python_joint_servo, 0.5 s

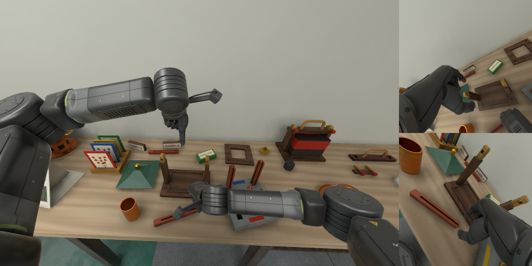R joints 67 14 -96 106 31 -68 67, 376 94 75, 0 0 -100, 81 59 0, 19, tips 15 23 124, 15 71 125, 6 43 74, -10 40 66, -21 39 60. L joints 101 40 -83 114 66 -100 89, 468 160 340, -1 -1 -100, -94 -35 1, 38, tips 15 -11 124, 15 -83 126, 6 -43 74, -10 -40 66, -22 -39 60. Torso joints 353. Base. Camera 79 21 659, 78 16 -61, 20 -98 0
right.servo_j([1.168, 0.243, -1.681, 1.857, 0.541, -1.189, 1.166])
right.gripper.move(0.019)
right.move_thumb(0.015, 0.023, 0.124)
right.move_index(0.015, 0.071, 0.125)
right.move_middle(0.006, 0.043, 0.074)
right.move_ring(-0.010, 0.040, 0.066)
right.move_little(-0.021, 0.039, 0.060)
left.servo_j([1.767, 0.698, -1.457, 1.982, 1.153, -1.754, 1.559])
left.gripper.move(0.038)
left.move_thumb(0.015, -0.011, 0.124)
left.move_index(0.015, -0.083, 0.126)
left.move_middle(0.006, -0.043, 0.074)
left.move_ring(-0.010, -0.040, 0.066)
left.move_little(-0.022, -0.039, 0.060)
torso.move(0.353)
base.move(0.000, 0.000, 0.000)

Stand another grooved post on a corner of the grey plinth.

right.servo_j([1.167, 0.262, -1.680, 1.874, 0.537, -1.185, 1.168])
right.move_thumb(0.015, 0.022, 0.124)
right.move_index(0.015, 0.070, 0.125)
right.move_middle(0.006, 0.043, 0.075)
right.move_ring(-0.011, 0.040, 0.066)
left.servo_j([1.770, 0.677, -1.459, 1.976, 1.154, -1.763, 1.569])
left.move_index(0.015, -0.084, 0.126)
left.move_middle(0.006, -0.044, 0.074)
left.move_little(-0.021, -0.039, 0.060)
base.move(-0.004, 0.052, -0.096)
